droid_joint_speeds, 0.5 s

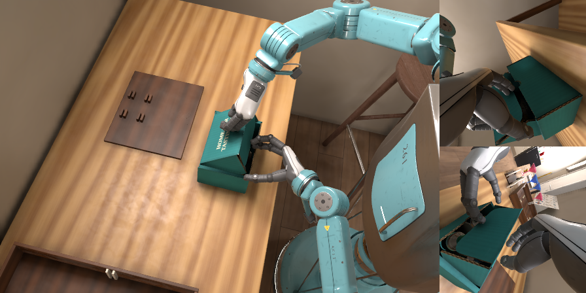R joints 55 46 -49 113 67 -64 -39, 505 -146 158, 43 -6 -90, 11 99 -1, 20, tips 16 29 124, 21 64 125, 4 64 125. L joints 32 20 -71 117 -17 -45 -28, 432 -70 107, 93 -9 -35, 9 100 0, 80, tips 15 1 124, 21 -94 126, 4 -94 126. Torso joints 326. Base. Camera 506 438 997, 1 -51 -86, -99 -15 7

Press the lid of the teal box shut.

[-0.03, 0.07, 0.01, 0.18, -0.05, 0.01, 0.07, 0.79, 0.000, 0.000, 0.000, 0.000, 0.000, 0.000, 0.000, 0.000, 0.000, 0.00, 0.00, 0.00, 0.01, 0.00, -0.01, 0.00, 0.17, 0.000, 0.000, 0.000, 0.000, 0.000, 0.000, 0.000, 0.002, -0.002, -0.001, 0.000, 0.000, 0.000]
